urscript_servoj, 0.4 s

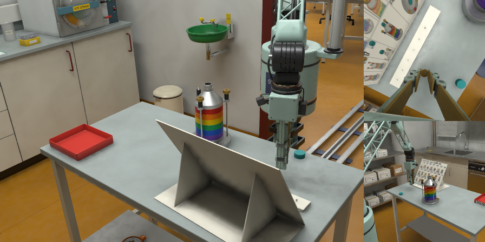R joints -27 52 89 0 39 97, 810 395 81, 1 0 -100, -94 -34 -1, 26. Torso joints 156. Base. Camera 1793 890 756, -66 -62 -44, -66 75 -6
servoj([-0.4685, 0.9002, 1.5523, -0.0013, 0.6774, 1.6883])
rq_move(218)
set_torso([0.156])
set_base([0.000, 0.000, 0.0000])

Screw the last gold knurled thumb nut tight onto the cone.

servoj([-0.4207, 0.8206, 1.6249, -0.0032, 0.6956, 1.0415])
rq_move(232)
